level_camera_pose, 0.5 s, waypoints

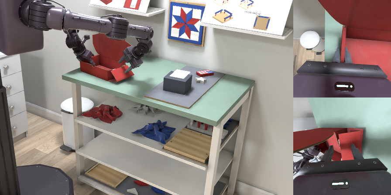R -101 658 1808, -53 72 44, 55 69 -47, 55. L -299 704 1960, 40 77 49, 77 0 -63, 9. Base. Camera 730, 2 42 91, 100 -4 0
R475665702447572544555569453055 L425676740540577549577500437009 B500500500

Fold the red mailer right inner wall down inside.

R466667708482583552569549446055 L425676740541577550577500437008
